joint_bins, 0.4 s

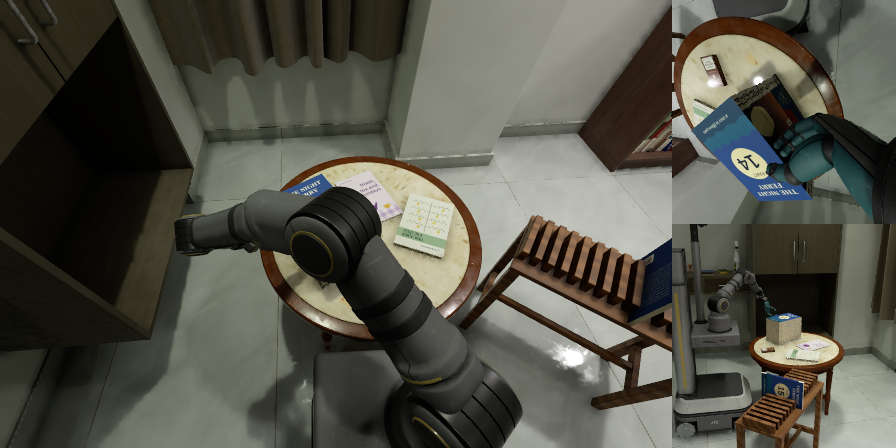R joints -39 49 21 82 -63 82 -46, 448 239 653, 63 -77 -7, -4 6 -100, 20, tips 13 24 104, 20 57 106, 6 55 105. Torso joints 267. Base. Camera 14 156 1230, 60 -3 -80, -5 -100 0

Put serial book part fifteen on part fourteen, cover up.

154 99 143 122 157 149 89 57 128 125 129 128 127 128 128 128 128 128 128 128 128
